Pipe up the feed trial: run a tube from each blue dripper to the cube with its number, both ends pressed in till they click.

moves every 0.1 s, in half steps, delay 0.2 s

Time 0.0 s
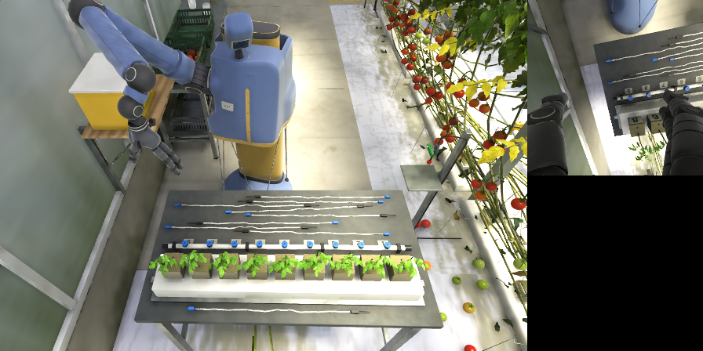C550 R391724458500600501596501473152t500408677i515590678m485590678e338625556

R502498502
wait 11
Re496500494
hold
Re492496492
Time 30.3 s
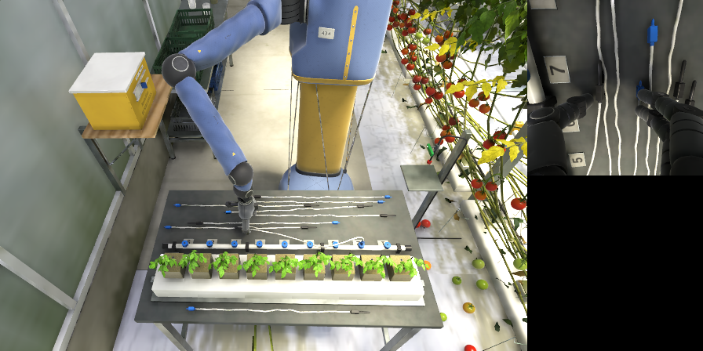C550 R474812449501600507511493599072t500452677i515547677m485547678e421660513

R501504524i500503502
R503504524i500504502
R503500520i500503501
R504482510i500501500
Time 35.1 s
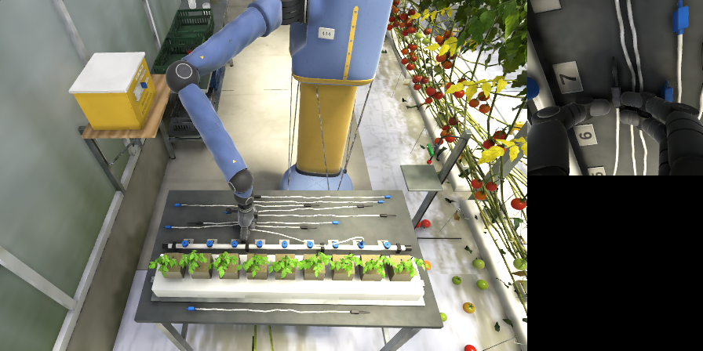C550 R473819441500600500523500597012t500482658i515517660m485517660e423666512

Rt500498500i500501500
Ri500501500m500495500
Rm500494500
R502502502
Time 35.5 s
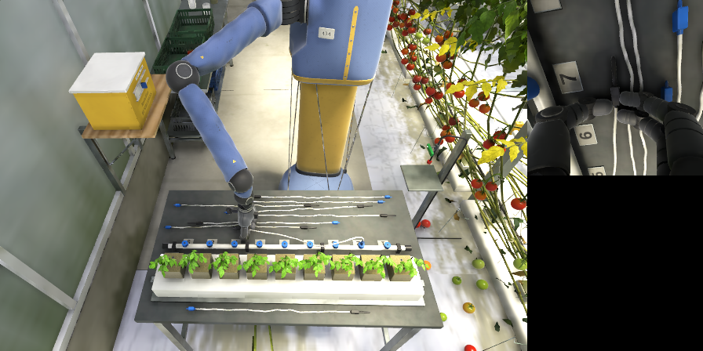C550 R473819441500600500523500597007t500484659i515515660m485513660e423666512

Rm500495500
Rm500495500
Rm500495500
Rm500494500
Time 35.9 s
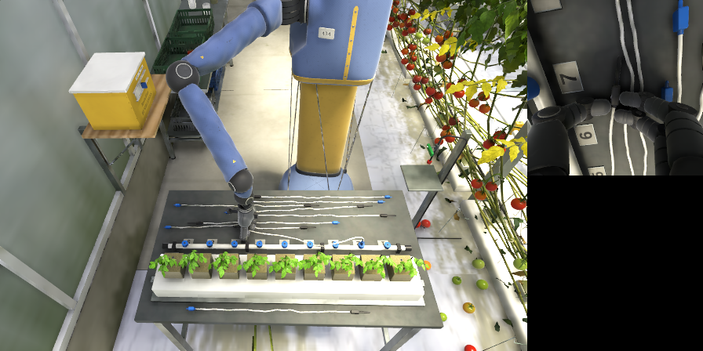C550 R473819441500600500523500597008t500482658i515516659m485509660e423666512

Rt500503499i500499500m500498499
Rt500506498i500497500m500497498
Rt500508497i500495499m500496497
hold
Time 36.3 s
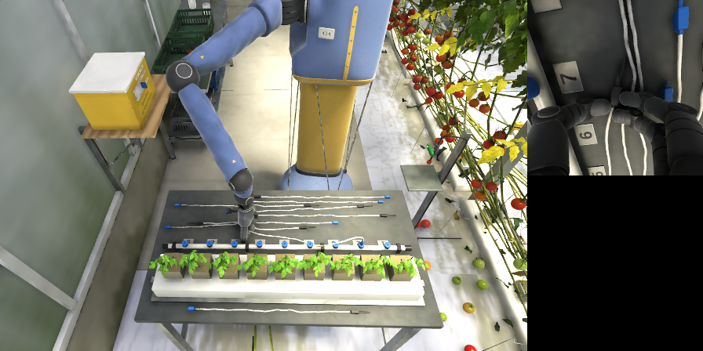C550 R473819441500600500523500597006t500482659i515515659m485506661e423666512

hold
R502486502m500495497
R504470502
R510454500m500496498
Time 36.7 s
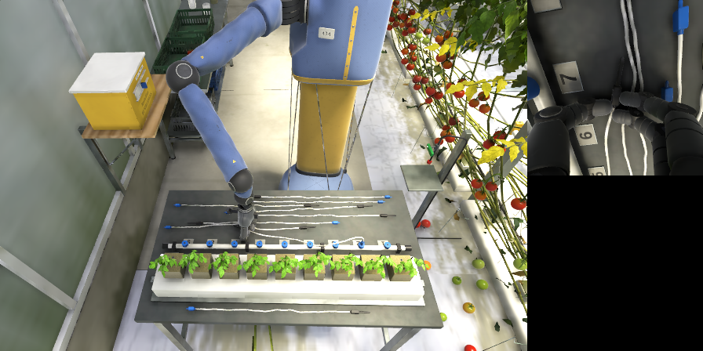C550 R473819441500600500523500597004t500484658i515515659m485506660e423666512

R518442501496502500500t500503499i500497499m500497499e490470505
R532432500490510498500m500498499e486468509
R542424498486516497500
R550428494480520495500
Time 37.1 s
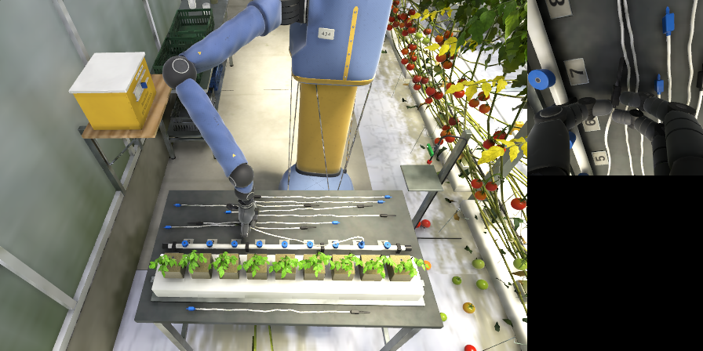C550 R475810441500600499524501597004t500484658i515515660m485506660e420661513

R556436493474524495500m500497498
R562442493474524493500i500496498m500496498
R565446491474524491500m500497498
R567450487473524489500m500496498e491502512
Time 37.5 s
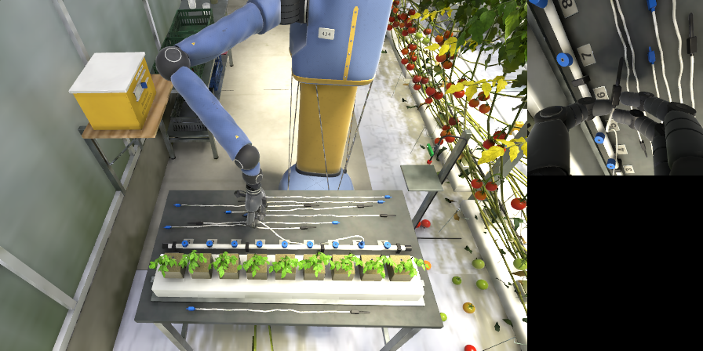C550 R485795439502599483539515591004t500484658i515516661m485507661e415655518

R569454485473524489500m500497498
R569454483475524487500t500504498m500496498
R569456481475522485500t500505498
R567458477473522485500t500504498
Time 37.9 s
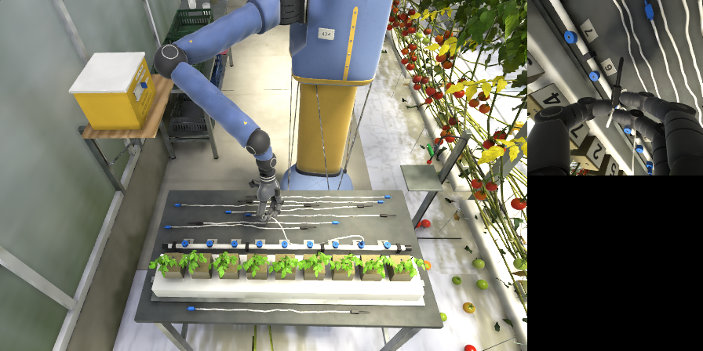C550 R500784436504593463556528578004t500484658i515516660m485506661e413655520

R565456473473522485500t500505498i500495498e506518492
R564456469475520483500m500495497e510516491
R560458465475520483500t500506497i500494497e510524491
R558458461473520481500m500494497e508528492
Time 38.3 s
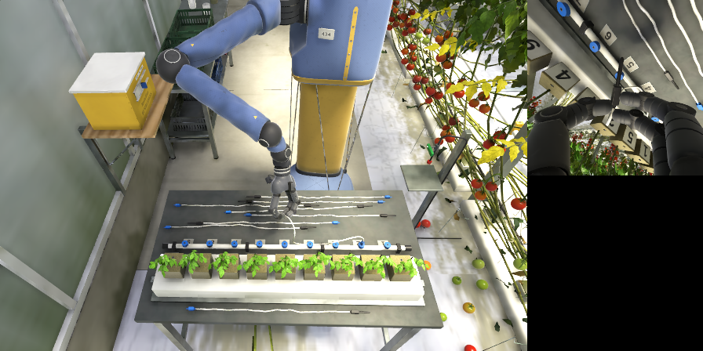C550 R514774430506583445572534560004t500485658i515516660m485506661e415658518

R554456455473518479500
R549458450473516479500t500506497
R545462446473516479500
R541464440473514477500e512530495
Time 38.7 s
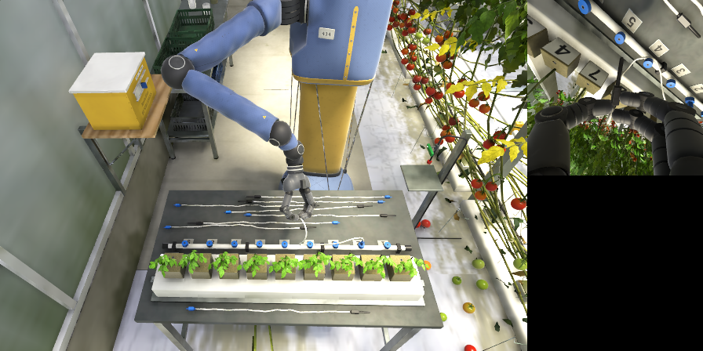C550 R527764420508571430585532541003t500485658i515516660m485506661e419663515

R535470434471514477500e514528491
R530476429471512475500e521526487
R526484427473510475500e529524479
R520494429477508481500e533522476
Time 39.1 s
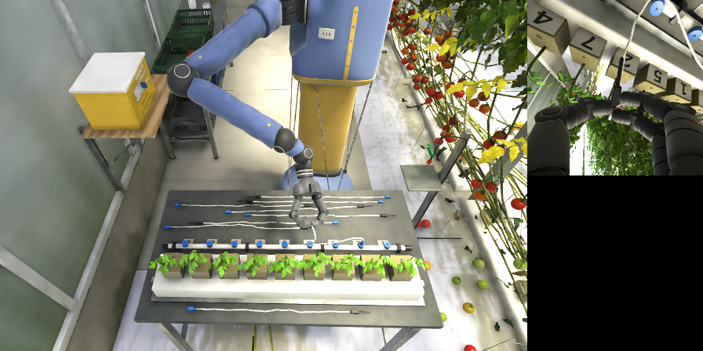C550 R536757406509554417594523525003t500485658i515515660m485506661e423670512

R513508435483504487500e535524476
R509516448488502491500e529520481
R504520464e523516485
R501522478e516516491
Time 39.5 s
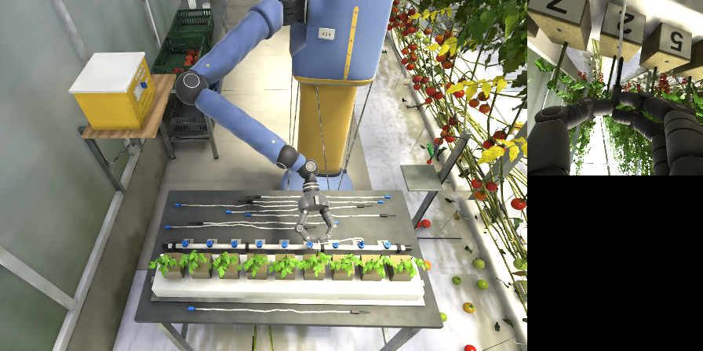C550 R540756390510540409598511515003t500485658i515515660m485506661e430675507

R503520488e512514495
R502512496
hold
R502500498500500500500
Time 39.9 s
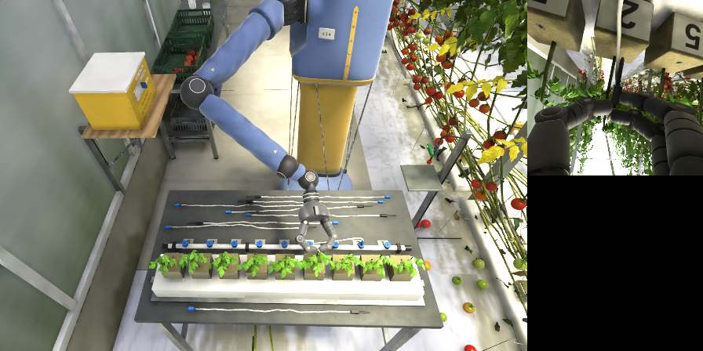C550 R540761384510538408599509514002t500485658i515515660m485504659e434678505

hold
hold
hold
hold
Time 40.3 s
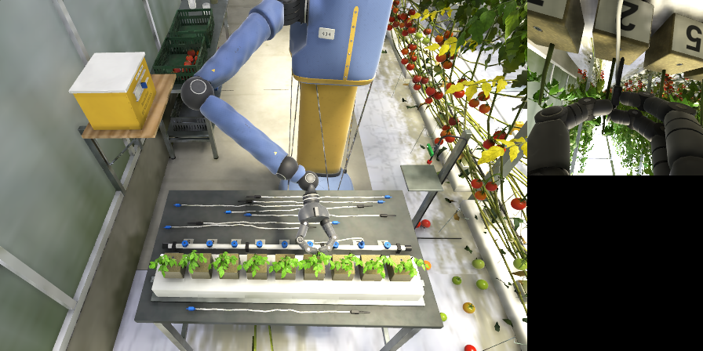C550 R540761384510537408599509514002t500485658i515515660m485504659e434678504

R512498503506500500500
R520496505510500502500
R514494505508500502500
R506496502
hold
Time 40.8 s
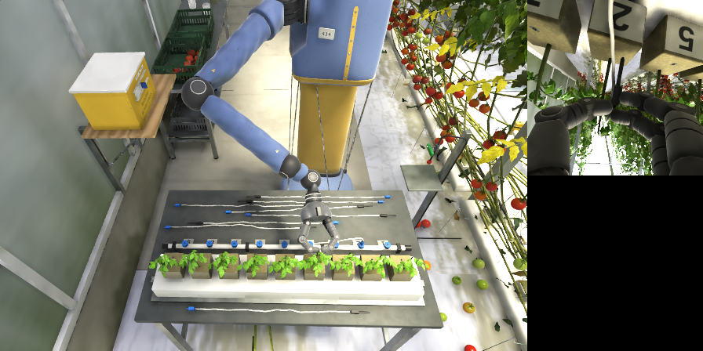C550 R543761384510541409599509515002t500485658i515516660m485504659e435679504

hold
hold
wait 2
R496504500490498500500
R490508500480498501500
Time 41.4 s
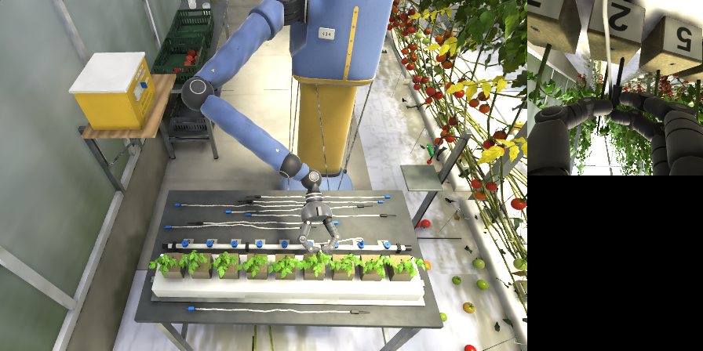C550 R543761384510542410599509515002t500485658i515516660m485504659e435679504

R486510499478498501500e517500487
R486508499478498501500e521504485
R492504504480500501500
R498504508484500499500
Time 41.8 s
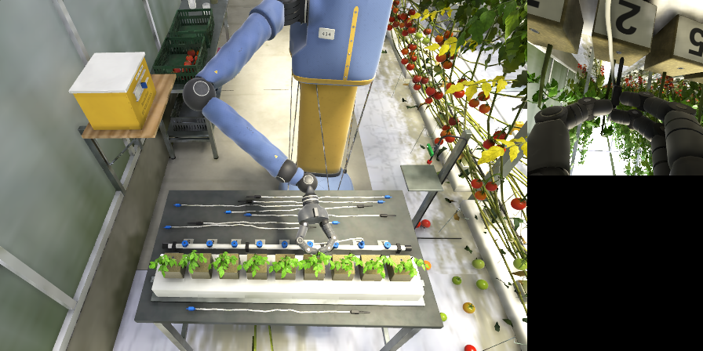C550 R540763384511530405598511515002t500485658i515515660m485504660e436678503

R500504508488500499500e512526499
R502506508490502500500e508536506
R504508506490502496500e507546510
R502506502490502494500e507546510
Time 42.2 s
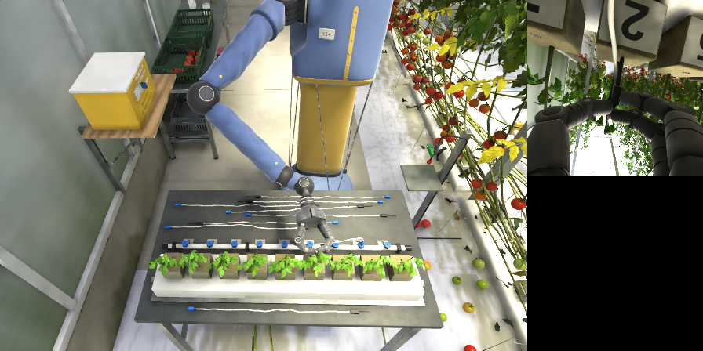C550 R539764385511520403598512514002t500485658i515516660m485504660e439681502

R502506500490502492500
R504504502492500492500
R504502502494500496500
R500502502
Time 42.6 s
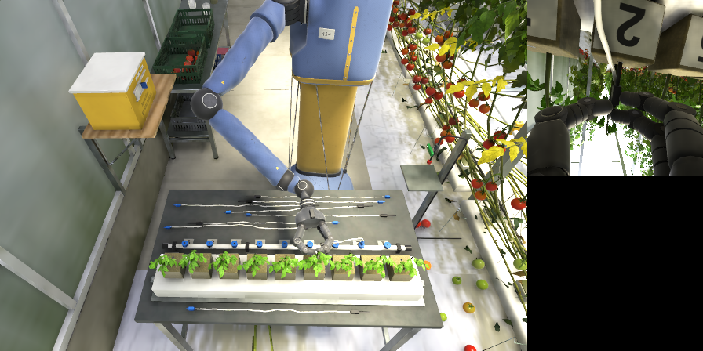C550 R539766385511514402599507512002t500485658i515515660m485505660e441690503

hold
hold
R502504506494500500500t500509496i500492497m500493496e508524504
R502506510486500499500t500516490i500486492m500487491e511542511
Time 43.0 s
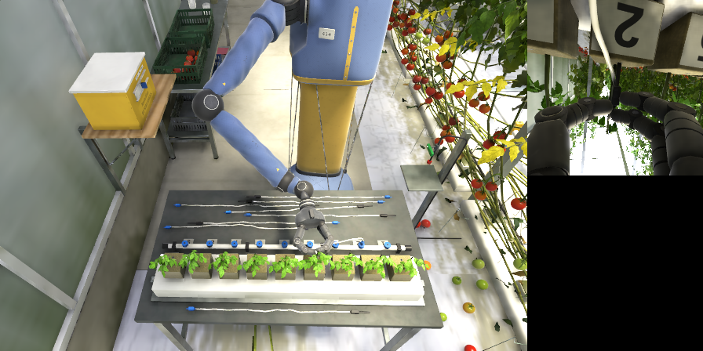C550 R539766385511512401599506512002t500485658i515515660m485505660e442692503

R502516510486500499500t500524483i500479488m500481486e517556513
R500524508488500499500t500525482i500478487m500480485e517558515
R502528508492500500500t500524483
R502538504
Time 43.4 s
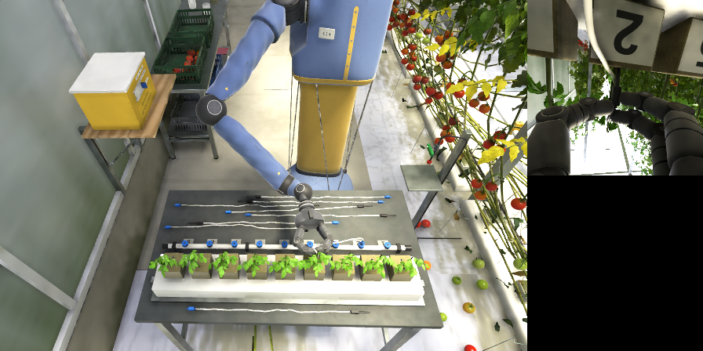C550 R539768386511504401599506511000t500487657i515515660m485503659e444698505

R504538502
R504548502
R504544500
R504538502e516520499
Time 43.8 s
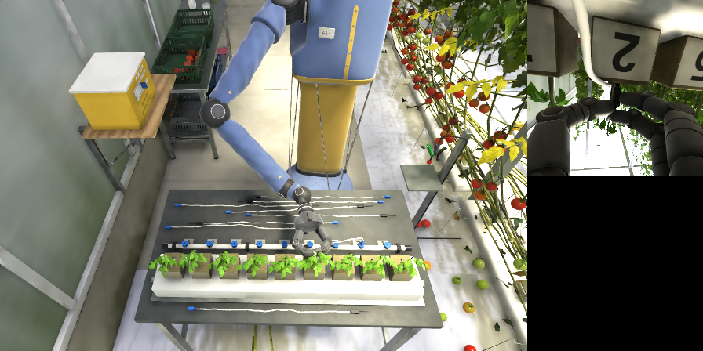C550 R538773387511502401599505511000t500487657i515515660m485503659e446705507

R504536502
hold
R506516502
R506500502
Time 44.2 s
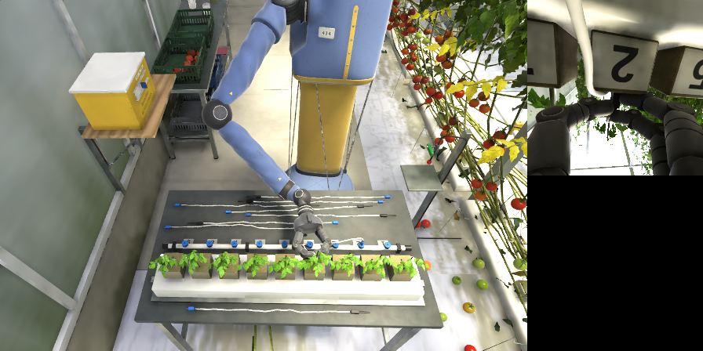C550 R538775387511501401599505511000t500487657i515515660m485503659e448707507

R506498502
hold
hold
Rt500521486i500480488m500485489
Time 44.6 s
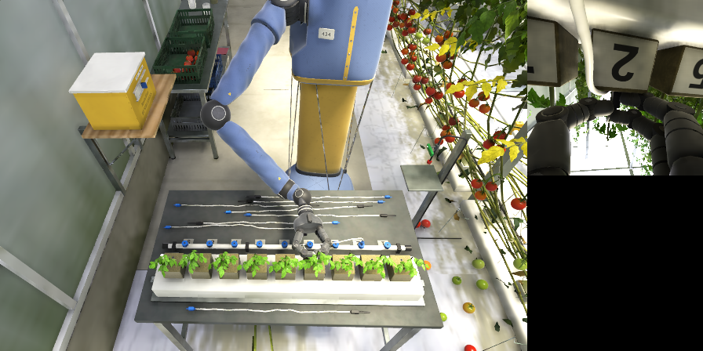C550 R538775387511502401599505511000t500487657i515515660m485503659e446706507

Rt500510493i500490494m500498495
Rt500496500i500502499m500513500
Rt500490502i500506500m500518501
Rt500490502i500507500m500519502
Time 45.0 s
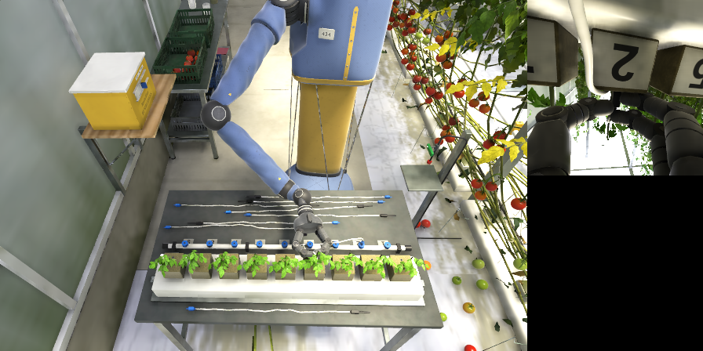C550 R538774387511502401599505511001t500486657i515515660m485504658e447707507

Rt500491502i500507501m500512502
Rt500497500i500503500m500504500
Rt500501500m500499500
Rt500502500i500499500
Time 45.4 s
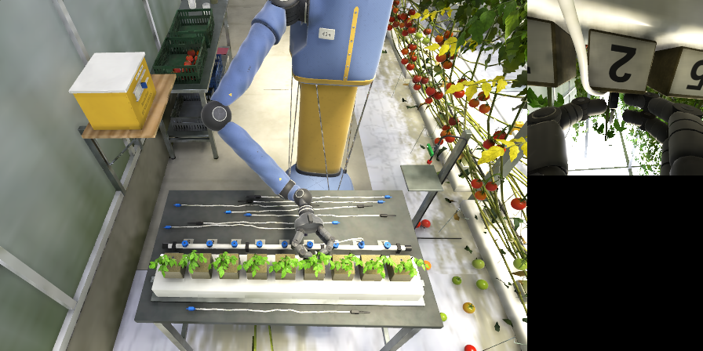C550 R539775387511502401599506511025t500475659i515522660m485523660e447707507

R502496504
R500494510
R499492518
R497492524e490496505
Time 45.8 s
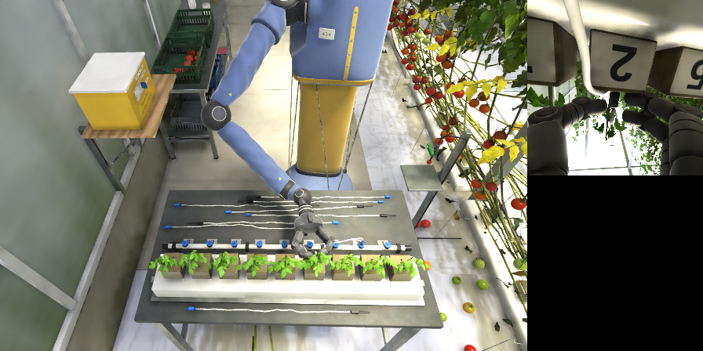C550 R539775387511502401599506511022t500477659i515522660m485522660e447707507

R493492530e488496507
R484492537e477494513
R474494545502500502500e467492520
R455494550506500508500t500501499i500499500m500499500e442494541
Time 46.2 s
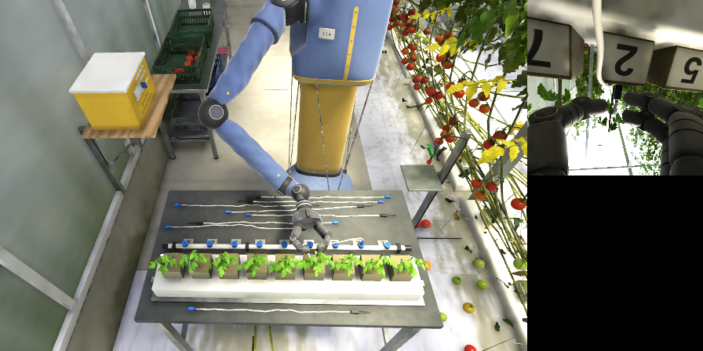C550 R537773393511502401599506511022t500477659i515522660m485522660e444705508

R439494555509500512500t500506497i500495498m500495498e419486560
R425498554515498519500t500502499i500498499m500498499
R422498546521496525500t500507497i500494498m500494498
R422500540525496527500t500500501i500499500m500499500
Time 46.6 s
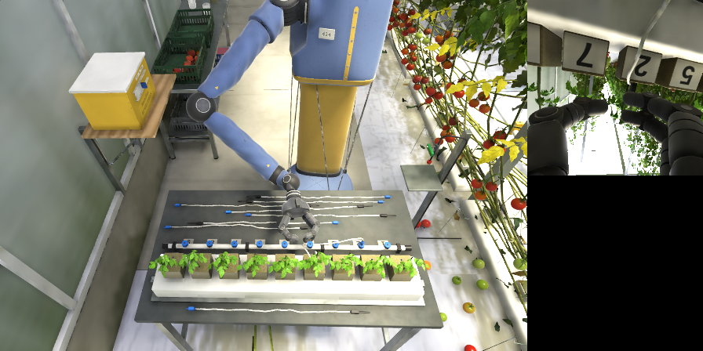C550 R525773404511509401599512512017t500480657i515519659m485519659e431703517

R420502536527494527500t500505498i500495499m500496499e415434568
R418502534527492525500t500497503i500502502m500502502
R416502532527492525500t500497502
R416504530527490525500
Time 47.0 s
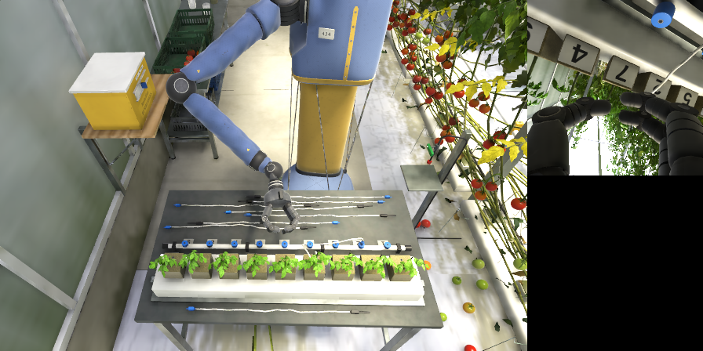C550 R506774413510529405594530519010t500483656i515516658m485516658e413689530

R417504528527488525500e449420550
R415504526527488525500i500501500e458422544
R415504524529488525500e464428542
R415506524529486523500e470440541
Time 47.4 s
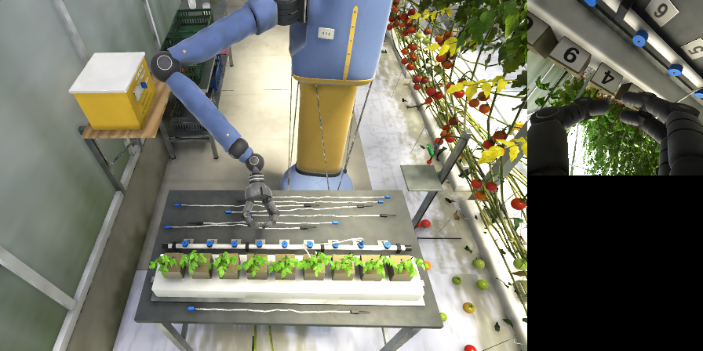C550 R488776419510547412584543532016t500480659i515519660m485518660e399673543

R415504522529486521500
R415504522529486521500e478468539
R417504522527484521500e482474533
R415506522527482521500
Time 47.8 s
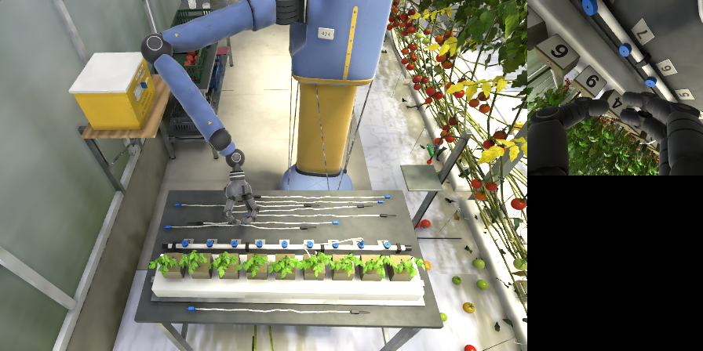C550 R468779425509565425572548550017t500480659i515519660m485519660e392660552

R415504522529482519500
R417504520527482519500
R417504520527480517500e500468494
R417506520527480515500e503472488
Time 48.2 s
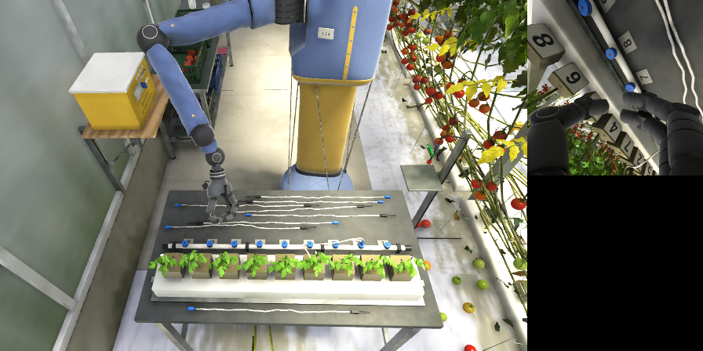C550 R448781430507580440556546568017t500479659i515519660m485519660e389654559

R415506520527480515500e502494492
R417508522529478515500e505500484
R417508522529476513500e511492473
R417508518527476513500e518482459
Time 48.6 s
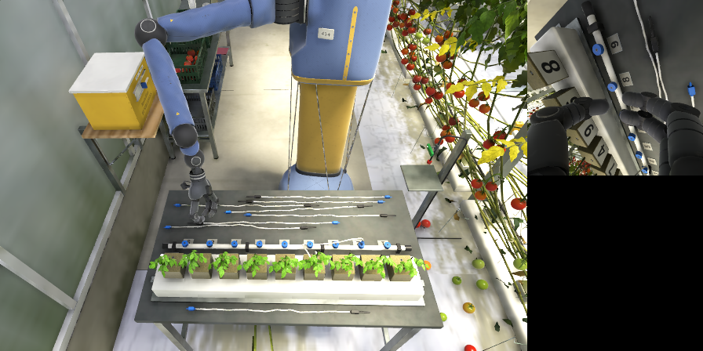C550 R429784435505591458539537585017t500479659i515519660m485519660e388649559

R417512518527478511500
R419510518527478511500e522504451
R419514520528476509500e525518449
R417524520526476507500
